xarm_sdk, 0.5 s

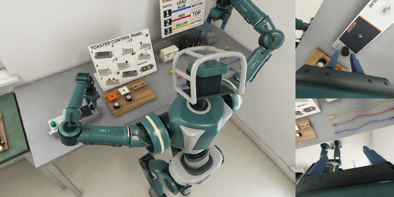R 336 -344 431, 0 0 -100, 0 -100 0, 110. L 453 359 95, 1 0 -100, 86 50 1, 36. Base. Camera -277 458 1016, 52 -34 -78, -51 -86 4
right.set_servo_cartesian([335.6, -343.7, 431.0, 180.0, 0.0, 0.0])
right.set_gripper_position(850)
left.set_servo_cartesian([452.6, 358.8, 95.2, 179.7, 0.3, 120.3])
left.set_gripper_position(276)
base.move(0.0, 0.0, 0.0)

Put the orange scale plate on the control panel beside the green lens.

right.set_servo_cartesian([335.8, -343.8, 430.9, 180.0, 0.0, 0.0])
left.set_servo_cartesian([489.0, 268.4, 110.1, 179.7, 0.2, 103.0])
left.set_gripper_position(539)
base.move(-0.1, 0.1, 0.0)
